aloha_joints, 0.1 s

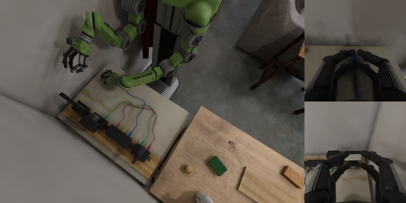R joints 0 -7 82 81 40 -118 130, 607 -198 344, 86 0 -50, 0 -100 0, 27, tips 18 -21 146, 18 21 146, -18 21 147, -18 -21 147. L joints -28 -8 52 59 79 -89 52, 454 -219 30, -1 -86 -50, -100 1 0, 2, tips 18 11 144, 18 -7 143, -18 -8 143, -18 9 143. Torso joints 619. Base. Camera 746 356 1007, -31 -17 -93, -56 83 4
[-0.488, -0.139, 0.914, 1.028, 1.377, -1.545, 0.903, 0.02, 0.018, 0.011, 0.144, 0.018, -0.007, 0.143, -0.018, -0.008, 0.143, -0.018, 0.009, 0.143, -0.003, -0.124, 1.426, 1.420, 0.692, -2.066, 2.272, 0.21, 0.018, -0.021, 0.146, 0.018, 0.021, 0.146, -0.018, 0.021, 0.147, -0.018, -0.021, 0.147, 0.619, 0.000, 0.000, 0.000]

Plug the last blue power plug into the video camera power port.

[-0.489, -0.140, 0.907, 1.025, 1.374, -1.536, 0.895, 0.15, 0.018, 0.018, 0.147, 0.018, -0.018, 0.146, -0.018, -0.019, 0.147, -0.018, 0.017, 0.146, -0.003, -0.125, 1.426, 1.421, 0.693, -2.066, 2.272, 0.21, 0.018, -0.021, 0.146, 0.018, 0.022, 0.146, -0.018, 0.022, 0.147, -0.018, -0.022, 0.147, 0.619, 0.000, 0.000, 0.000]
